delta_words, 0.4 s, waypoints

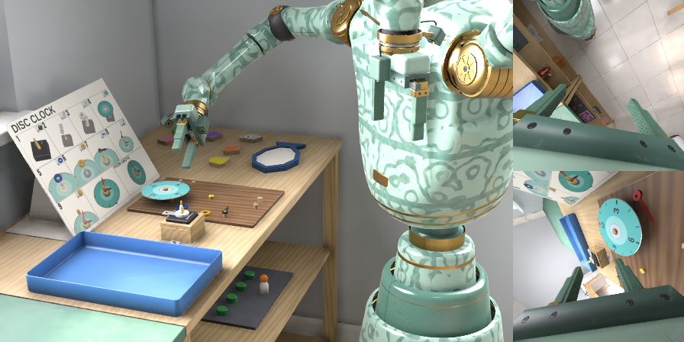R -202 707 1976, -18 52 -83, 26 84 47, 58. L 218 430 1336, 0 100 0, 40 0 -92, 110. Base. Camera 825, -1 36 93, 100 3 0

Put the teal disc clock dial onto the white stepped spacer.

R left 9 down 44 away 48 tipnear 9 cw 9 tipleft 12 L right 0 tipaway 0 B500500500
